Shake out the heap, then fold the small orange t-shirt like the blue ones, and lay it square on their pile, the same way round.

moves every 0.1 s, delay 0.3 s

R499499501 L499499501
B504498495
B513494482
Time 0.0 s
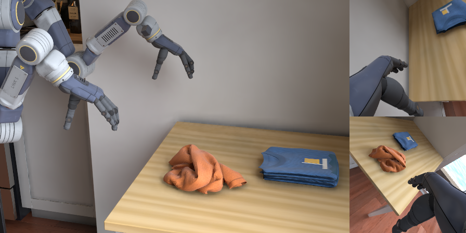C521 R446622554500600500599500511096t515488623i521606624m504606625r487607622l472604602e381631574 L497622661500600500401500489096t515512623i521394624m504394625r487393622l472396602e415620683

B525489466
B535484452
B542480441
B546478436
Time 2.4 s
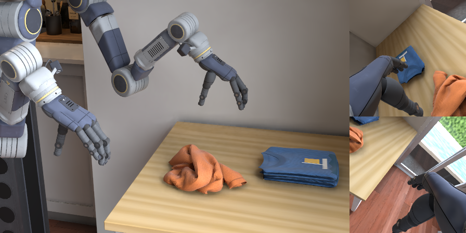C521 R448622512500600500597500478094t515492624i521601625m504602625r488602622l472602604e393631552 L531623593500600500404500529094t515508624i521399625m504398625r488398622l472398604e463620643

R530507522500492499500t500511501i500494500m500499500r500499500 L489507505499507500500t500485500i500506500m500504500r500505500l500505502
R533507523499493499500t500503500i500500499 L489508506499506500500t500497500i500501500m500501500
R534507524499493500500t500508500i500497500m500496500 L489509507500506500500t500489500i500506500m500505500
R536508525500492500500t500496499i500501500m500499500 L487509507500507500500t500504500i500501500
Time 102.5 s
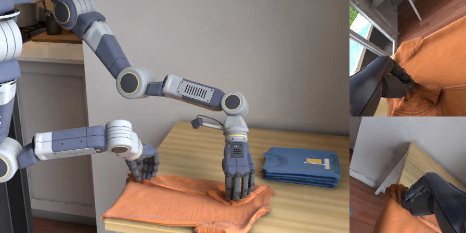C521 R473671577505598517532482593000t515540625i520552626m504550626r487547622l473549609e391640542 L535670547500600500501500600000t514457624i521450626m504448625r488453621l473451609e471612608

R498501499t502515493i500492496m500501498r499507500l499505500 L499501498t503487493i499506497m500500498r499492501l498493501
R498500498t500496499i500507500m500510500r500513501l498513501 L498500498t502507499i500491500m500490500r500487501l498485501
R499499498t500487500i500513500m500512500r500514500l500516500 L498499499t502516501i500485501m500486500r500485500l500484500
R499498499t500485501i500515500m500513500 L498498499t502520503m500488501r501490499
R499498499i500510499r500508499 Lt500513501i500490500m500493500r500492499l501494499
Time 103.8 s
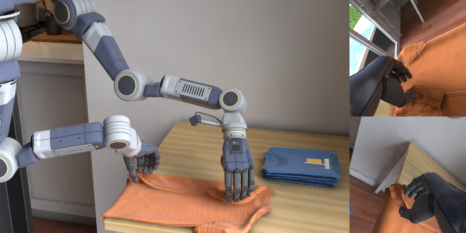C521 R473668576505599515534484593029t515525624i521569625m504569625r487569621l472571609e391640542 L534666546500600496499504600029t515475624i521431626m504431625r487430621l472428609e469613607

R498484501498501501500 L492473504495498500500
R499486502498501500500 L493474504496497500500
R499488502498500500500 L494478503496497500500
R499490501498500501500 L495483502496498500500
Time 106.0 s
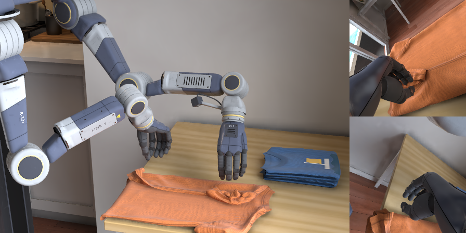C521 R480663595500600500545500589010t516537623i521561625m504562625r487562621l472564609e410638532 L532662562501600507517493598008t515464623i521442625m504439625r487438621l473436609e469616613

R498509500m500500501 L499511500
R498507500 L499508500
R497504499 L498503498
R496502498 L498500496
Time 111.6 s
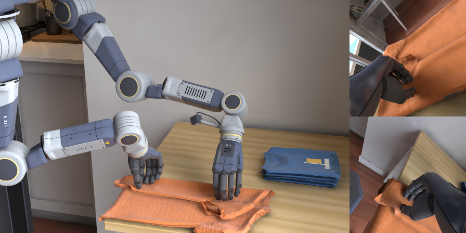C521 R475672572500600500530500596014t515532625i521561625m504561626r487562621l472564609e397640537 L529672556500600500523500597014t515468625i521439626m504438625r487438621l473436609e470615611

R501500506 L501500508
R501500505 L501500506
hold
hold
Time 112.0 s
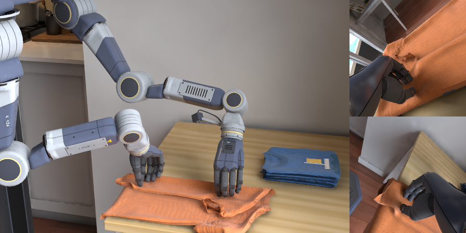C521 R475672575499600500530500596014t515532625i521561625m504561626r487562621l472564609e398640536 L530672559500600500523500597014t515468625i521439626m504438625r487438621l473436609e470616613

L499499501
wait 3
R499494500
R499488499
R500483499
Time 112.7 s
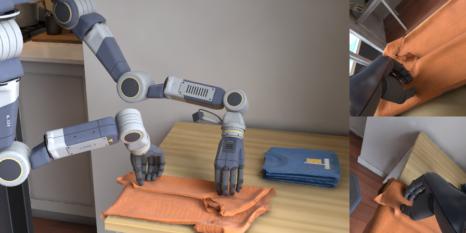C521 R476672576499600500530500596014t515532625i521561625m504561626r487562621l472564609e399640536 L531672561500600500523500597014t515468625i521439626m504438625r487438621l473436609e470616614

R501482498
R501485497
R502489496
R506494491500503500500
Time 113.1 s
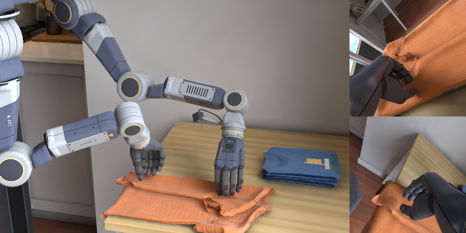C521 R476668575499600500530500596014t515532625i521561625m504561626r487562621l472564609e400640535 L531672561500600500523500597014t515468625i521439626m504438625r487438621l473436609e470616614

R510498484500505500500e505499492
R515500474500506500500
R521500465500506500500
R524500460500506500500
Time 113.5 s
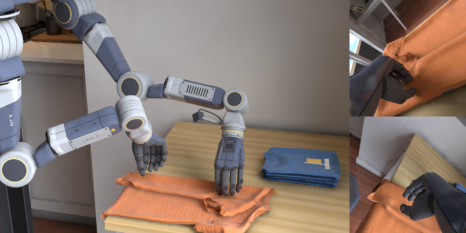C521 R478663572500600500532500595014t515532625i521561625m504561626r487562621l472564609e403639534 L531672561500600500523500597014t515468625i521439626m504438625r487438621l473436609e470616614

R526499456499506500500
R525499458500506500500
R523500462500506499500
R519500469499506499500
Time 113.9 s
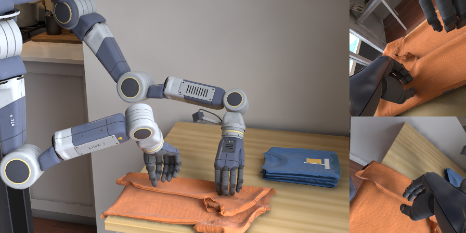C521 R488663556499600500541500591014t515532625i521561625m504561626r487562621l472564609e408638528 L531672561500600500523500597014t515468625i521439626m504438625r487438621l473436609e470616614

R514499477499505500500
R508502486500503500500
R504505492
R503509495
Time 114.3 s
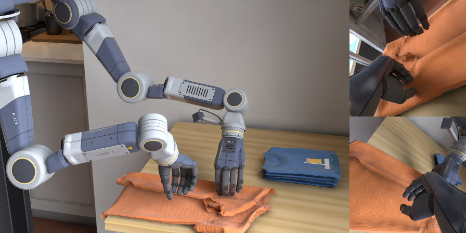C521 R497663541500600500548500588014t515532625i521561625m504561626r487562621l472564609e415635522 L531672561500600500523500597014t515468625i521439626m504438625r487438621l473436609e470616614

R502513496
R501515497
R501515497
R501513498
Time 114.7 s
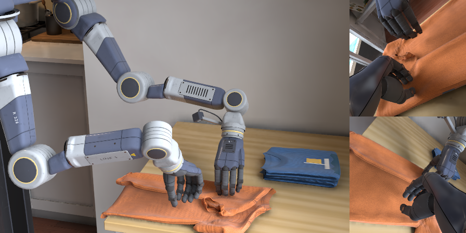C521 R500666536499600500550500586014t515532625i521561625m504561626r487562621l472564609e417634520 L531672561500600500523500597014t515468625i521439626m504438625r487438621l473436609e470616614

R500510499
R500505500
hold
R499502500
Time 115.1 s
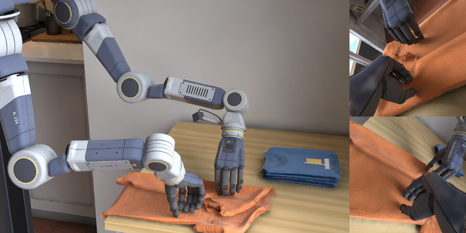C521 R501673535499600500550500586014t515532625i521561625m504561626r487562621l472564609e417634520 L531672561500600500523500597014t515468625i521439626m504438625r487438621l473436609e470616614

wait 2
Rm500501500 L499500501
Rt499500500
L500500502
L500500504
L500500505
L501500506
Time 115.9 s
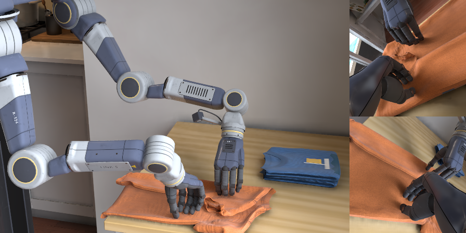C521 R501673534500600500550500586014t515532624i521561625m504561625r487562621l472564609e417634521 L531672561500600500523500597014t515468625i521439626m504438625r487438621l473436609e470616614

L501500507
L501500508
Ri501500501 L502499508
L502499508
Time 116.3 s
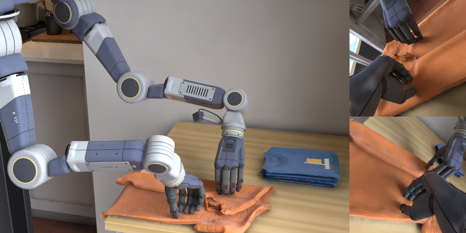C521 R501673534500600500550500586014t515533624i521561625m504562625r487562621l472564609e417634521 L531673562500600500523500597014t515468625i521439626m504438625r487438621l473436609e470617614

L502500508
Rt499499500 L501500508
Rm499500500 L501499507
L501500507i500500499
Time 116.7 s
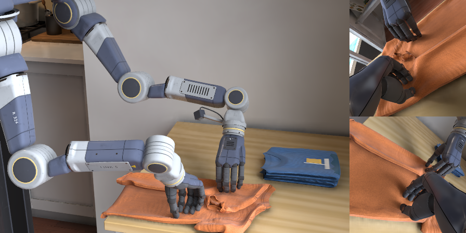C521 R501673534500600500550500586014t515533624i521561626m504562625r487562621l472564609e417634520 L532672565500600500523500597014t515467624i521439626m504438625r487438621l473436609e470617616

Ri500500499 L500500506
Ri499500499 L500500504t499501500
hold
Ri499500500m501500500 Li500500501
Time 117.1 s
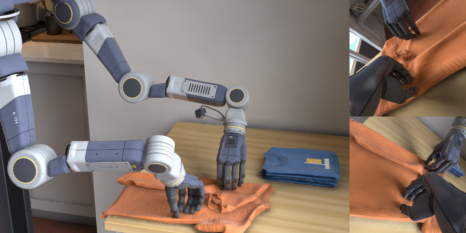C521 R501673534500600500550500586014t515532624i522561626m503562625r487562621l472564609e417634521 L533673569500600500523500597014t515467624i521439625m504438625r487438621l473436609e470617617

L499499501
hold
Lt500501500
Ri501500500
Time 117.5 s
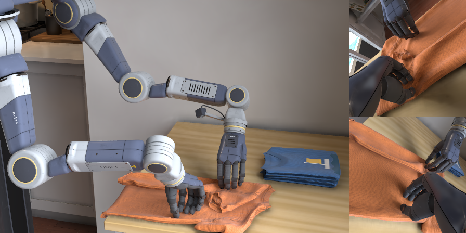C521 R501673534500600500550500586014t515532624i521561625m504561625r487562621l472564609e417634521 L533673570500600500523500597014t515468624i521438625m504438625r487438621l473436609e470618617

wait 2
Rm500500501 L499493500
L498486500
L496485499
L494487499
L490492499t500499500
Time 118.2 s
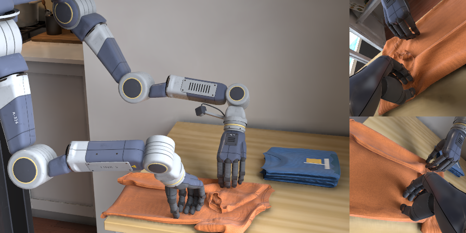C521 R501673534500600500550500586014t515532624i521561625m504561625r487562621l472564609e417634521 L533670570500600500523500597015t515468624i521438626m504438625r487438621l473436609e470618617

Ri500501501 L484497498
L476500497
Ri499501501 L470500497
L467500497e474516500
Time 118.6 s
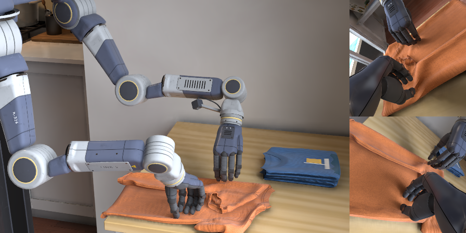C521 R501673534500600500550500586014t515532624i521561625m504561626r487562621l472564609e417634521 L530666569500600500523500597014t515468624i521438626m504438625r487438621l473436609e468620617

Rt500499501 L468500497
Ri500501500m499501500 L475501497
L483502498
L491504499
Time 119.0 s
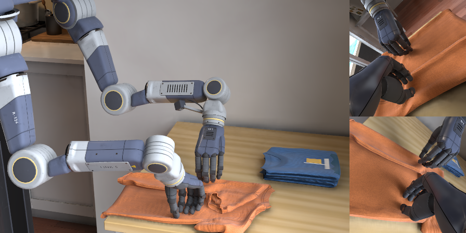C521 R501673534500600500550500586014t515532624i521561626m504561626r487562621l472564609e417634521 L518666568500600500523500597014t515467624i521438626m504438625r487438621l473436609e457627617

Ri500501500 L496506499
L498509500
Ri501501500m501500500 L498511500
L499510500
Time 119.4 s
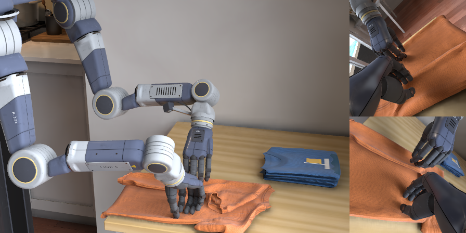C521 R501673534500600500550500586014t515533625i521561626m503562625r487562621l472564609e417634520 L510668567500600500523500597014t515467624i521438626m504438625r487438621l473436609e451631619

Rt500498500 L500507500
Ri500501500 L500503501
L500500503
L500500504
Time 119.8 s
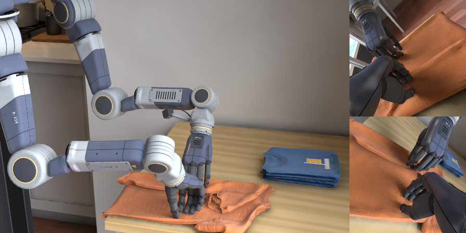C521 R501673534500600500550500586014t515533625i521561625m504562625r487562621l472564609e417634520 L510672566500600500523500597014t515467624i521438626m504438625r487438621l473436609e450631619

Ri500501500 L501500506
L501500507
L501500507t500501500i500501499
L501500508
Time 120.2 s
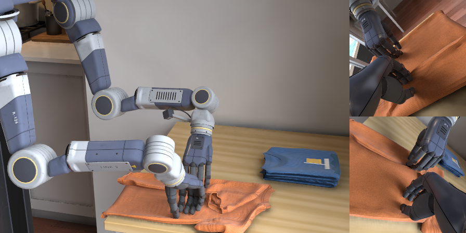C521 R501673534500600500550500586014t515532624i521562625m504561625r487562621l472564609e417634520 L510673567500600500523500597014t515467624i521438626m504438625r487438621l473436609e450631620

L502500508
L502500508t501501500
L501499507
L500499506
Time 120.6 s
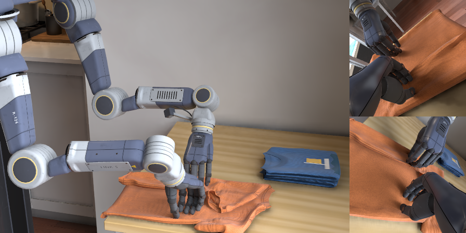C521 R501673534500600500550500586014t515532624i521562625m504561625r487562621l472564609e417634520 L511673571500600500523500597013t515467624i521439625m504438625r487438621l473436609e450632621

L500500504i500499500r500503500l500503500
Ri499500501 L500500502t500495499i500501500m500501500r500505500l500505500
L500500501t500492498i500502499
Rt499498500m499500500 Li500503499
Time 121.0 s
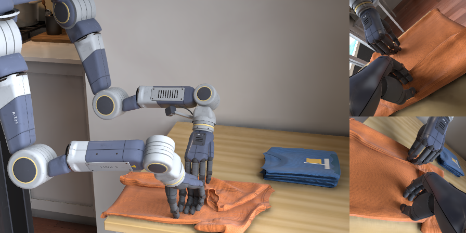C521 R501673534500600500550500586014t515532624i521562625m504561625r487562621l472564609e417634520 L512672573500600500523500597014t515468624i521439625m504438625r487438621l473436609e450632622

Lm500501500
Lt500499500r500501500
Ri501501500 Lt500501501i500500501
R499500500t500491500i501508500m500508500r500506500l500506500 L499498500t500502501i500499501
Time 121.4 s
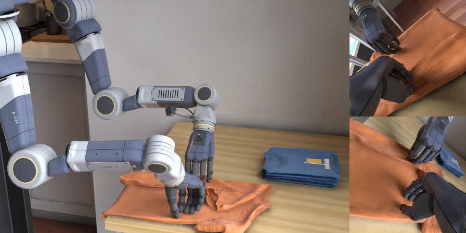C521 R501673535500600500550500586014t515532624i520561626m504561625r487562621l472564609e417634520 L512673574500600500523500597006t516461623i521441624m504439625r487442621l473441609e450632622

R499495499t500481499i501519499m500518499r500513500l500511500 L499493501t500506501i500496501m500497500r500496500l500496500
R500488499t501480499i500520499m501518499r500513500l500511500 L498489501t500511501i500492500m500493500r500491500l499490500
R500483499t501490500i500511499m501509500l501509500 L497485500t500513501i500491500m500492500l499490500
R500481500t500500501i500501500m501500501 L496483500r500491500l500492500
R501481499t500504501i500496501 L496483500
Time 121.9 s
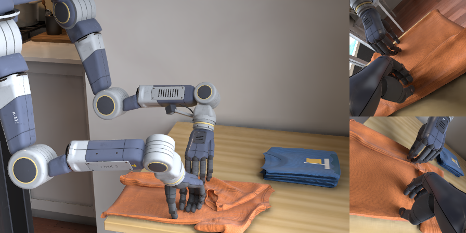C521 R501672534500600500550500586039t515519624i521573625m503573625r487571621l472572610e417634520 L512671574500600500523500597011t515465624i521439625m504438625r487441621l473439609e450632622

R502482497m500498500 L493485500500499500500
R504484495500499500500t500502500 L488486499500498500500l500499500
R508485492 L480487497500496500500
R511486489500498500500 L471487495500495500500
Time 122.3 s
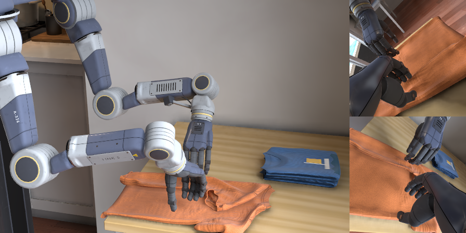C521 R502664533500600500550500586046t515516625i521578625m504577625r487577621l473579610e419633519 L510664574500600500523500597029t515475624i521431625m504431625r487431621l472429609e450632621

R514486487500498500500 L463488493500496501500
R516487486500498500500 L459489491500496501500
R516489487 L460490489500495500500
R514492488500499500500 L463493487500495500500
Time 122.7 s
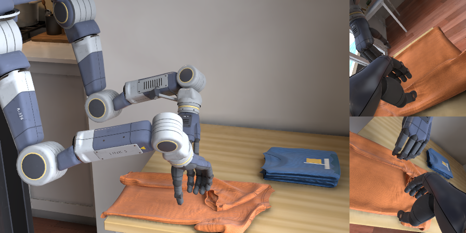C521 R506658529500600500548500588044t515517624i521576626m504576625r487577621l473579610e424629515 L500658572500600500517500599030t515476624i521431625m504431625r487430621l472428609e444634623

R512494490500498500500 L467496485500496500500
R510495492 L472499482500497500500
R508497493499499499500 L474500477500498501500
R507498494 L475501473500498501500
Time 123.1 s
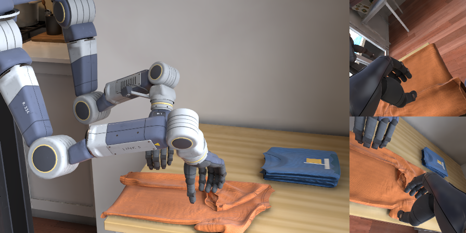C521 R513654523499600501546500589044t515517624i521576626m504576625r487577621l473579610e432623511 L483654566500600500510500600030t515476624i521431625m504431625r487430621l472428609e434638629

R507498495 L475501470499498500500
R507498495500499500500 L475501469499498500500
R506498495 L476501469500498500500e498499489
R505499496500499500500 L479501471500498500500e498498487
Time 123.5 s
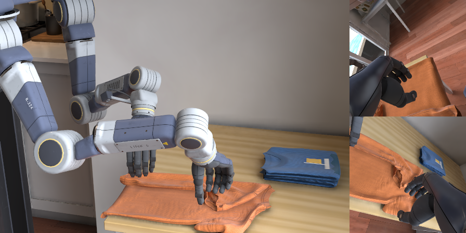C521 R517652520500600500545500589044t515517624i521576626m504576625r487577621l473579610e436619509 L472655555500600500506500600030t515476624i521431625m504431625r487430621l472428609e431639630

R505499497 L481500474499498500500
R504498498 L484500478499498499500
R502498499 L488500485500498500500
R501499500 L494499494
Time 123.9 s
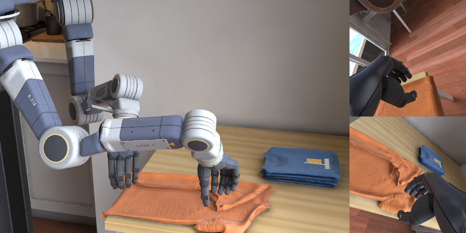C521 R520652517499600500543500590044t515517624i521576626m504576625r487577621l473579610e439616508 L462655541499600500503500600030t515476624i521431625m504431625r487430621l472428609e430638626

R500499501500499500500 L498500500
R499499501
hold
hold
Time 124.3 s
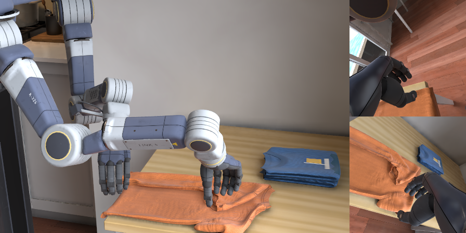C521 R522652517499600500543500590044t515517624i521576626m504576625r487577621l473579610e441615507 L458655535500600500501500600030t515476624i521431625m504431625r487430621l472428609e430637623

R500504500500499500500t500503500i500497500m500498500r500498500 L500503502500502499500
R501509499500497500500t500505500i500494500m500495500r500495500l500492500 L500508502500504499500
R502512498500497500500t500505500i500494500 L500512502499505500500
R503514497499497499500t500505500i500495500m500496500r500495500l500498499 L500513502499505500500
R503515497499497499500t500504500m500496500r500496500l500498500 L500514502500505500500
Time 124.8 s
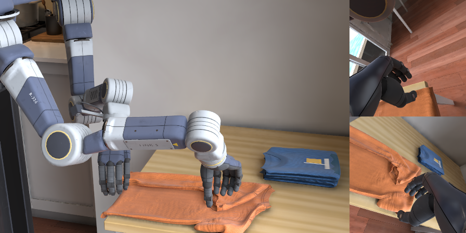C521 R522653516499600500542500591043t515517624i521576626m504576625r487576621l473579610e441614507 L458656535500600500502500600030t515476624i521431625m504431625r487430621l472428609e430637623

R502516497500496500500t500506499i500496499m500499500 L500515502500505500500
R501515498500496500500t500502500i500499500m500498500l500498500 L499514502500505500500
R501513499500497500500 L499512502500504500500
R500513500i500501500 L499511501500503500500
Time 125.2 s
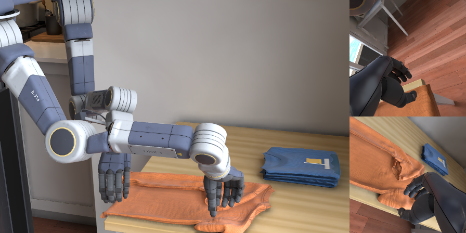C521 R523658515500600500538500593032t515523625i521569626m504571625r487571621l473573609e443612508 L458661536500600500509500600030t515476624i521431625m504431625r487430621l472428609e430638625

R499512501 L499510501
R499511501 L500509501
R498511501 L500509501
R499510501 L499508501
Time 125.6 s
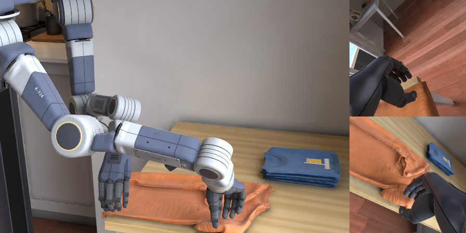C521 R524666514499600501533500594028t515526624i521568626m504568625r487569621l473571609e446610509 L458668536500600500516500599030t515476624i521431625m504431625r487430621l472428609e430638626

R499509501 L499506500
R499505501 L499505500
R499503501t500505500i500497500m500496500r500496500l500496500 L499503501t500496500i500503500m500504500r500504500l500504500
R499503502i500496501r500495500l500495500 Lt500495500l500505500
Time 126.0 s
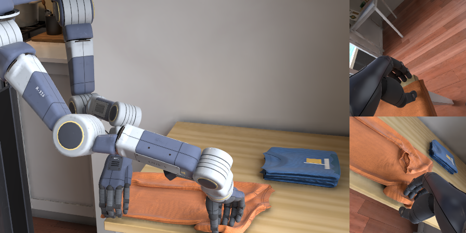C521 R524672514499600500533500594028t515525625i521568625m504568625r487569621l473571609e447610509 L458672536500600500516500599030t515476624i521431625m504431625r487430621l472428609e429638627

Rt500505500m500496501r500495500l500495500 L500501502t500495500i500503500m500504500r500505500l500505500
R499503502t500505500i500495500m500496500r500495500l500495500 Lt500495500i500503500m500504500r500505500l500505500
R499503502t500505500i500494500m500495500r500495500l500495500 L501501502t500495500i500503500m500504500r500505500l500506500
R499503502t500505500i500494500m500495500r500495500l500495500 L501501503t500495500i500504500m500504500r500505500l500506500
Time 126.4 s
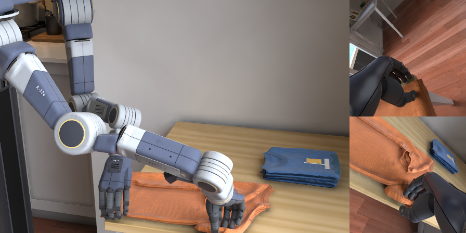C521 R524673514500600501533499594023t515528625i521566625m504566625r487566621l473569609e448609510 L458673536500600500516500599027t515475624i521433625m504433625r487432621l472430609e429638627

R498503502t500505500i500494500m500495500r500495500l500495500 L500501504t500495500i500504500m500504500r500505500l500506500
R498503502t499505500i500493500m500495500r500495500l500495500 L500501504t500495500i500504500m500504500r500505500l500506500
R498503502t499505500i500493500m500495500r500495500l500495500 L500502504t500495500i500504500m500505500r500505500l500506500
R498503502t500506500i500493499m500495500r500495500l500495500 L500502504t500495500i500504500m500505500r500505500l500506500
